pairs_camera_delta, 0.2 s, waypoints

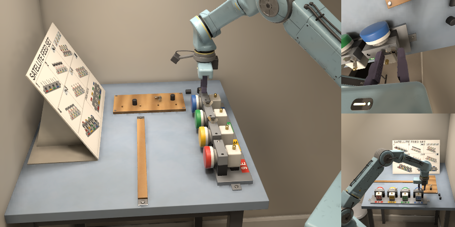R 106 -93 1373, 1 87 49, -1 -49 87, 28. Base. Camera 692, -1 -87 -49

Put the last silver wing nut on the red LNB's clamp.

position x=-6 y=-15 z=-6 rotation rx=+1.4 ry=+1.7 rz=+2.0 | base forward=+0 left=+0 turn_left=+0.0
